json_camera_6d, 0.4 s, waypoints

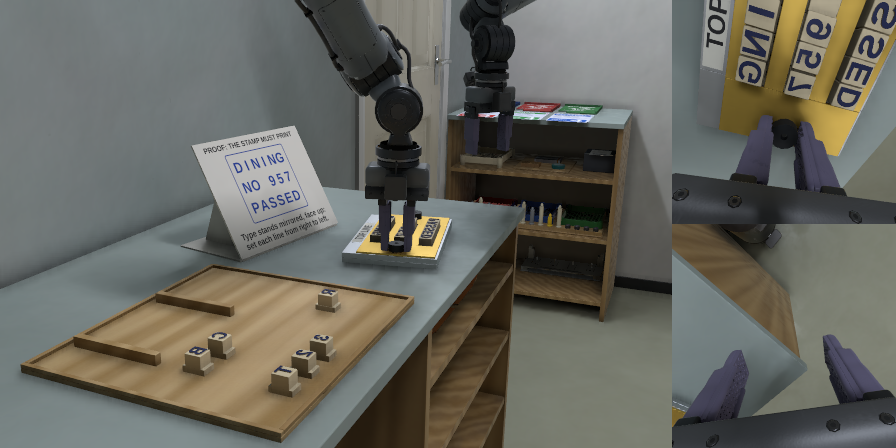R 315 -162 1516, 0 96 28, 87 -14 47, 74. L 95 28 1142, 0 96 28, 99 4 -16, 25. Base. Camera 382, -1 -96 -28
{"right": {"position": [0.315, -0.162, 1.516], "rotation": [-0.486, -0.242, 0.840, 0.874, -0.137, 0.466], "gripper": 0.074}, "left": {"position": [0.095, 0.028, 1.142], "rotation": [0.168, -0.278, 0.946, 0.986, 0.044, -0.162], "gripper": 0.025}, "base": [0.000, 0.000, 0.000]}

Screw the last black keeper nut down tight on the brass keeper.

{"right": {"position": [0.315, -0.161, 1.515], "rotation": [-0.486, -0.242, 0.840, 0.874, -0.137, 0.466], "gripper": 0.074}, "left": {"position": [0.095, 0.028, 1.142], "rotation": [0.557, -0.237, 0.796, 0.830, 0.153, -0.536], "gripper": 0.015}, "base": [0.000, 0.000, 0.000]}
